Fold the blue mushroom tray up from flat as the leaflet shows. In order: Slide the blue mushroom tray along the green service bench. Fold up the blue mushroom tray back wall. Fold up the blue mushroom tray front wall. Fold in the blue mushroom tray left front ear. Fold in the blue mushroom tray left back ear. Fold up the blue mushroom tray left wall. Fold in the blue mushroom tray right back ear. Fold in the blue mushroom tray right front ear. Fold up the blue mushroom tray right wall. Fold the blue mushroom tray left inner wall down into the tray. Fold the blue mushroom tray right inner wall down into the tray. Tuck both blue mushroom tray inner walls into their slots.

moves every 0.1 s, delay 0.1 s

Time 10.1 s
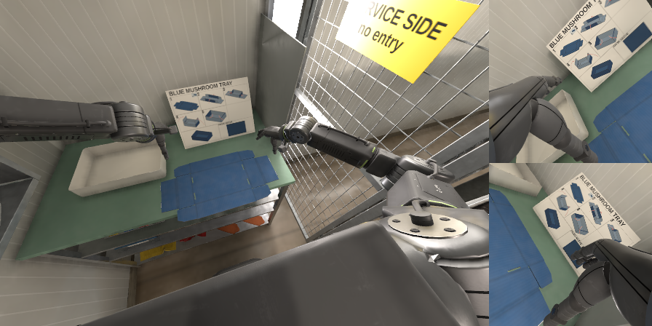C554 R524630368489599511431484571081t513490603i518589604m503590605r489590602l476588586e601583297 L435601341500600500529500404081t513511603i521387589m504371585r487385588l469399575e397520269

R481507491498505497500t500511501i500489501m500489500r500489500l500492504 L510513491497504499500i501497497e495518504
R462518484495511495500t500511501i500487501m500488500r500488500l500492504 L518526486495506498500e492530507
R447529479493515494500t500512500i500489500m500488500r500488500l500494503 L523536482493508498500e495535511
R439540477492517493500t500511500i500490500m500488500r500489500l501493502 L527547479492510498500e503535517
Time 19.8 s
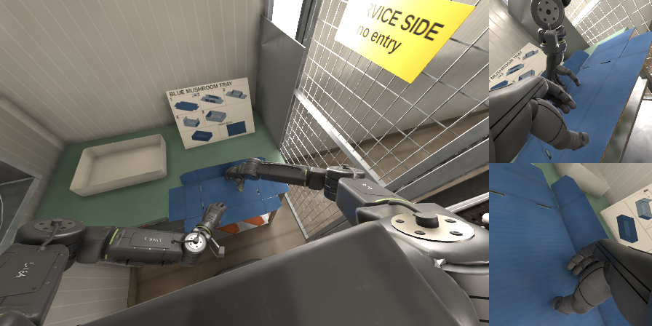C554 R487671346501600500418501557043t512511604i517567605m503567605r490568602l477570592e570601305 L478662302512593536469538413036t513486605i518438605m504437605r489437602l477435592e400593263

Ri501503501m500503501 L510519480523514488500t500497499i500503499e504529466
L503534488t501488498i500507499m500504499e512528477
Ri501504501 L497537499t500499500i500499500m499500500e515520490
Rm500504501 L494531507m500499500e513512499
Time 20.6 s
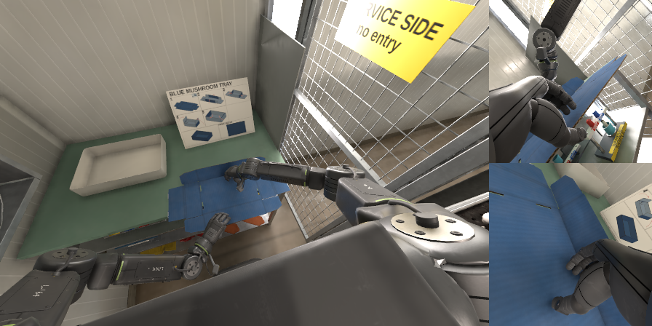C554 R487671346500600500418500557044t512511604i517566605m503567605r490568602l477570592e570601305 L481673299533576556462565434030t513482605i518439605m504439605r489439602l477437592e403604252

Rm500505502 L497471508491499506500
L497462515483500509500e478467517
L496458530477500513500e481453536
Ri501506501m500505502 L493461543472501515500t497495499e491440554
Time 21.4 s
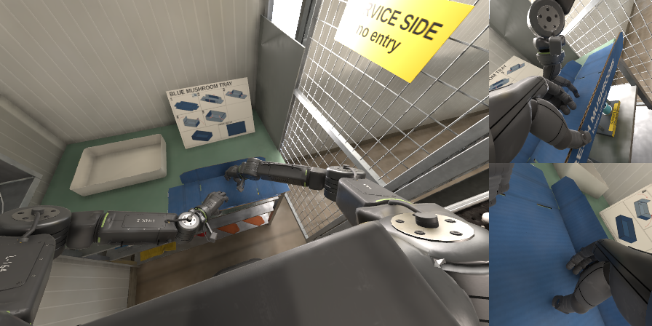C554 R487671346500600500418500557043t513512604i517568606m503568605r490568602l477570592e570601305 L477659316512597520451523416035t516487605i518439605m504439605r489439602l477437592e401577276

Rt500497500 L493509528492489504500t493489499
Ri502506500m500504501 L499494497502482499500t494490499
Rt500497500 L498485467509475497500t494489499e485525476
Rt500497500 L490487448512471497500e481536464
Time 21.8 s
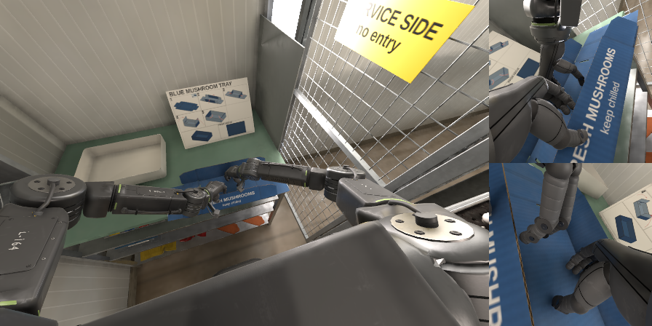C554 R487671346499600500418499557043t513512604i518567606m504568605r490568602l477570592e570601305 L475661324506599510458512410031t512483604i518439605m504439605r489439602l477437592e405575280

Rt500497500 L474497442513467497500e478547448
L458505445513465498500t499498499e475553429
Rt499496501 L444511455510470499500t500501500e470543420
Ri502507501 L435512466507477500500t503506501
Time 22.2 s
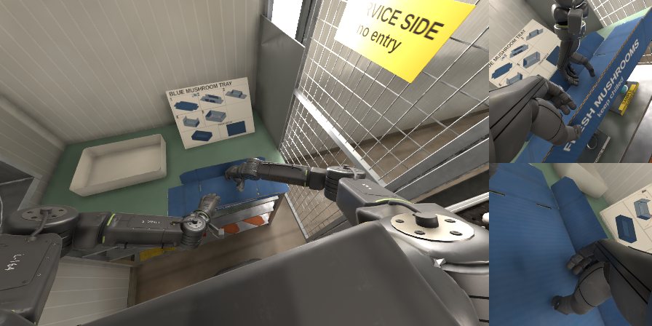C554 R487671346499600500418499557044t513511604i518567605m504568605r490568602l477570592e570601305 L470659308503597524489524404023t509475603i518439605m504439605r489439602l477437592e398587266

Ri501507500 L435511476504486501500t503507501
L442509483
Ri502508500 L461505490
Rt499495500 L478503495501499500500t501501500
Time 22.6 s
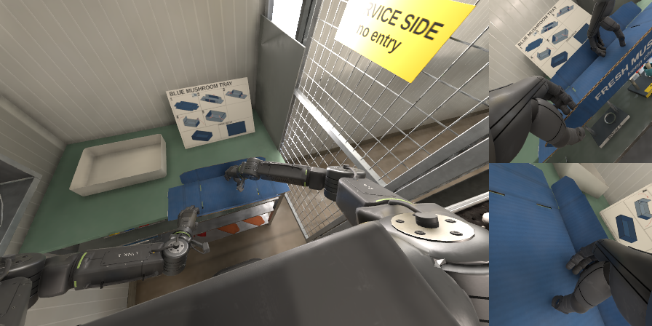C554 R487671346500600500418500557044t513512605i518568605m503568605r490568602l477570592e570601305 L451662299498595530508530405029t512481604i518439605m504439605r489439602l477437592e389592246

hold
Rm499505502
Rt499495500
hold
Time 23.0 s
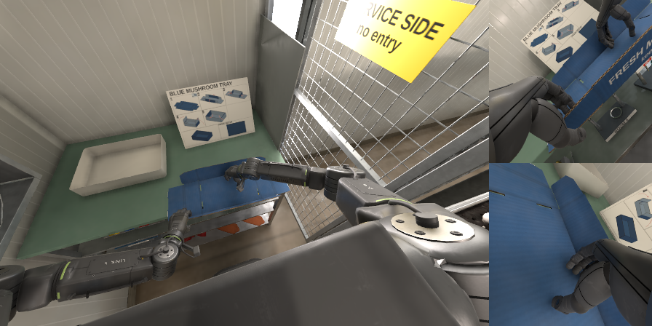C554 R487671346500600500418500557044t513511605i518569605m503568605r490568602l477570592e570601305 L445662298498595531509531405030t513481604i518439605m504439605r489439602l477437592e386590242

Ri501507500 L500500501
Rt499495500m500506502
hold
Rt499494500 L500501502
hold
Ri501506501
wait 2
Rm500506502 L492496517
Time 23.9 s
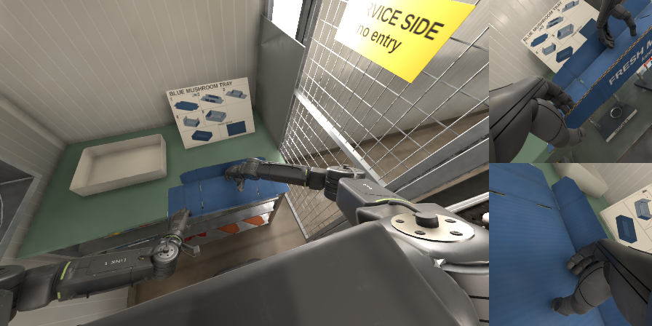C554 R487671346500600500418500557047t512509604i518569606m503568605r490568602l477570592e570601305 L445662298498595531509531405030t513481604i518439605m504439605r489439602l477437592e386590242

Ri501505500 L485493535500501500500e496486513
Rt500497500 L485489557497501500500e500482526
L494489569494501500500e507482540
L515489567487500499500e519486553
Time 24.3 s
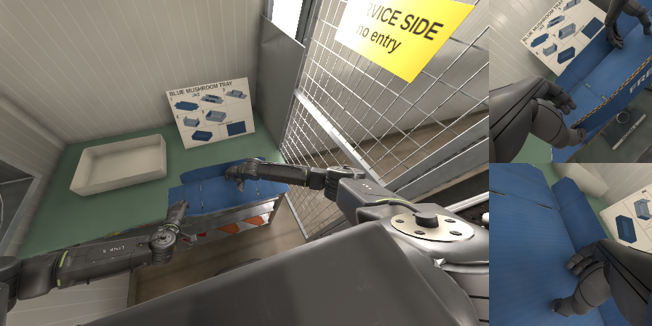C554 R487671346500600500418500557048t512508604i518569605m503568605r490568602l477570592e570601305 L442660311498596529508529405031t513483604i518439605m504439605r489439602l477437592e386586249

Rt500499500m501506502 L537491554481500498500e530490561
Ri500504500 L556493528480500498500e535496556
Rt500500501m501507502 L565496503483500499500e537505545
Rt500501500 L562503479e533515527
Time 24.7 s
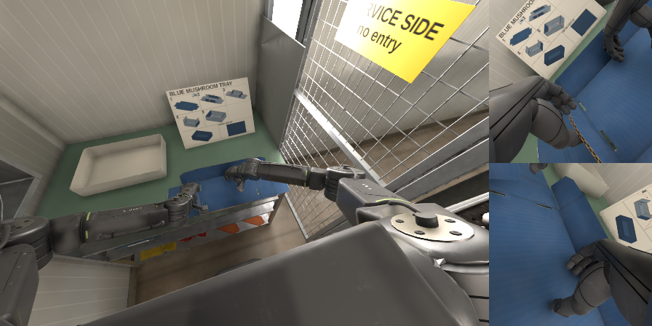C554 R487671346500600500418500557048t512508604i518569605m503568605r490568602l477570592e570601305 L455658322499599511508511401031t512483604i518439605m504439605r489439602l477437592e396584265

L549508468e526520512
Rt500502500 L521503485e511509504
L491494509t501500501e494493499
Rt500503500 L459484520501500499500e474476490
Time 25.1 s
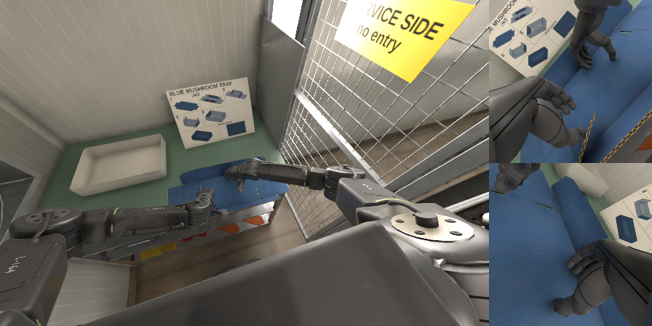C554 R487671346500600500418500557048t512509604i518570605m503569605r490568602l477570592e570601305 L465659317499600506508506401029t512481604i518439605m504439605r489439602l477437592e401587269

Ri499502500 L438479516t501500501e460468477
L434480505503500500500e456470467
Rt500503501i499502501 L442483501504500500500t500501499e464475468
Rt501504501i499501501 L456491515499500500500
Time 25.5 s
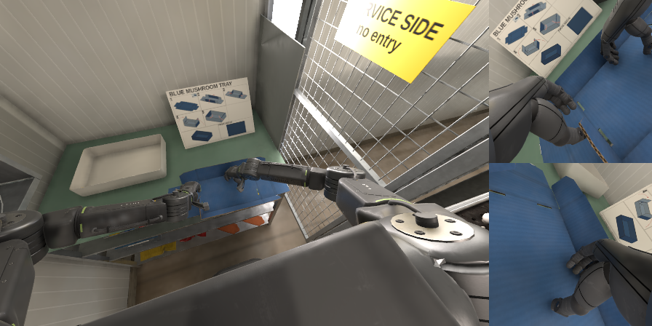C554 R487671346500600500418500557048t512508604i518569605m503568605r490568602l477570592e570601305 L450653320500600508508508401030t513481605i518439605m504439605r489439602l477437592e392580264

L467498535491500500500
Rt501505500 L474502552485500499500
Rt502505500 L476501561483500499500e520475540
Rm500503502 L476497567484500498500
